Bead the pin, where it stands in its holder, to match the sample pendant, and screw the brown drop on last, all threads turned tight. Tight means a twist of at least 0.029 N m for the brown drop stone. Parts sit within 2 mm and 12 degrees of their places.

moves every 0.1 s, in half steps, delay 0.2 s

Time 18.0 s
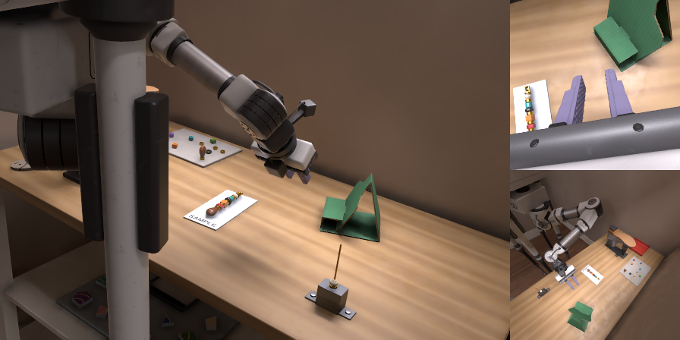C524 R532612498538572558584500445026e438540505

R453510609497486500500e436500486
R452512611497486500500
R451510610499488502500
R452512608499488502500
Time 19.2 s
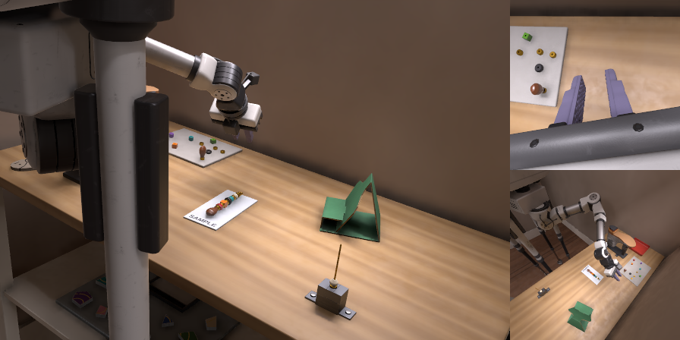C524 R503619564520577561595500469026e411545500

R454522602499488502500
R465546583499490502500e521536515
R477564556e523542516
R489562529500498500500
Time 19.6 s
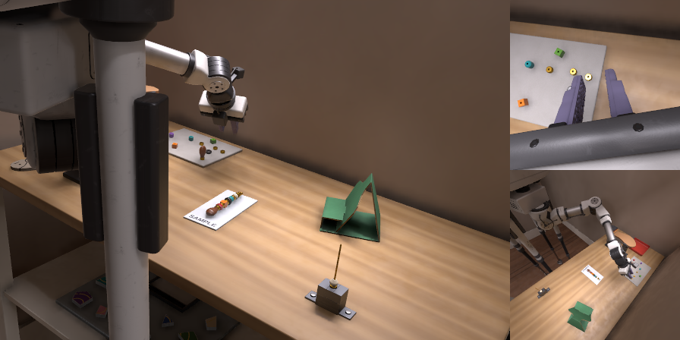C524 R493623585514578561597500478026e412550502

R497544510
R500522500
hold
hold
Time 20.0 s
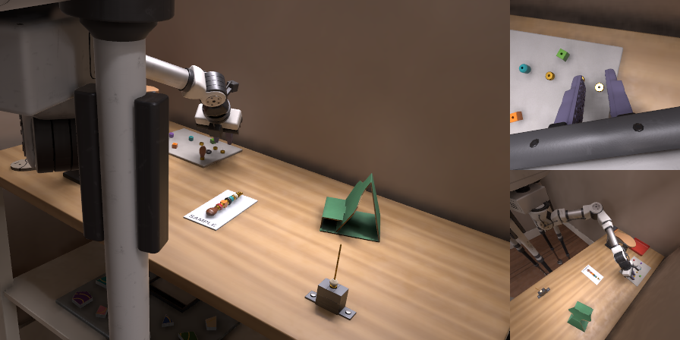C524 R491634590513578561598500479026e415557504

hold
hold
R500508503
R500518503
R500528503
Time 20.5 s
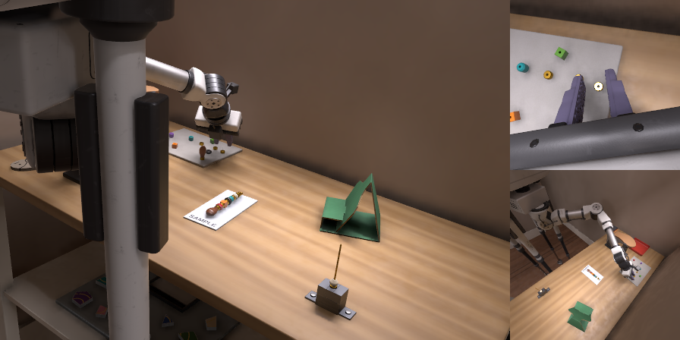C524 R491634590513578561598500479026e415558504

R502530501500500500474
R502522501
R500510500
R500502500
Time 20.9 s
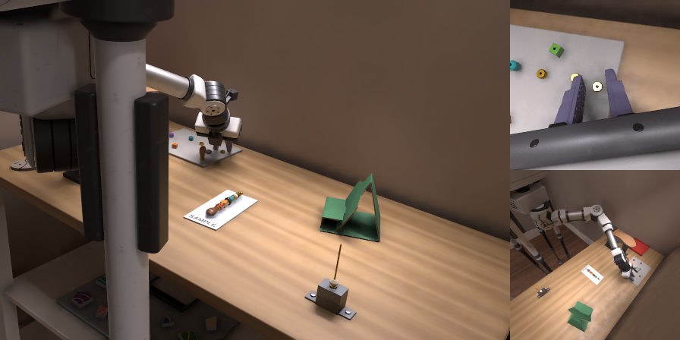C524 R491639591513578561598500479026e416561505

hold
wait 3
R500488500
R502472494
R509454474500502500500
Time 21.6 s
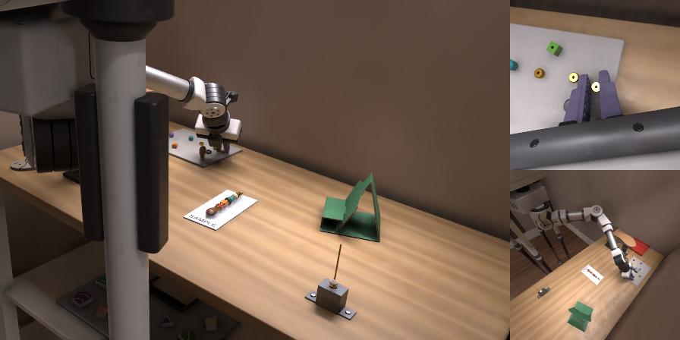C524 R491640591513578561598500480012e416562505

R519446448500506500500
R529454421500508500500e482454488
R538470401500512500500e486460489
R542482390500512500500
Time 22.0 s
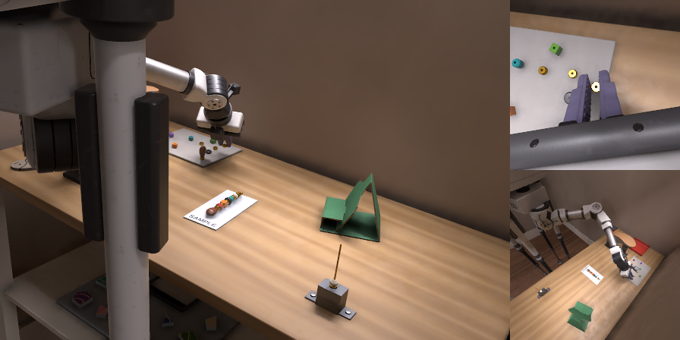C524 R493632586514578561598500478012e414557504

R542486390500512500500
R543484388500512500500
R542484390499514502500e501476496
R542484390497514500500e510476498
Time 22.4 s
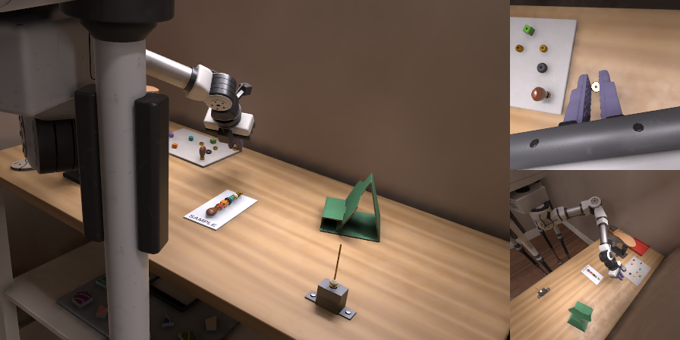C524 R501627565519577560596500470012e411550502

R542484390498512499500e513480500
R543484388498512499500
R543484388500512500500
R542484390500514500500
